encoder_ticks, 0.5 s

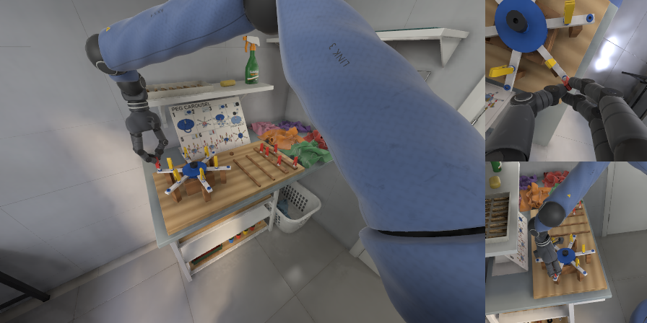R joints 126 -6 -115 80 -68 45 43, 727 235 164, -10 0 -99, -68 73 7, 0, tips 0 -10 175, 15 13 178, -15 2 175. Torso joints 483. Base. Head -10 35. Camera 143 -16 516, 81 -14 -58, -17 -99 0
3478,1983,744,2960,1270,2564,2532,0,0,-10,175,15,13,178,-15,2,175,483,0,0,2048,1936,2446

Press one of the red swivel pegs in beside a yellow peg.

3467,1984,743,2964,1274,2551,2537,0,0,5,168,15,-6,170,-15,-5,172,483,0,0,2048,1938,2446
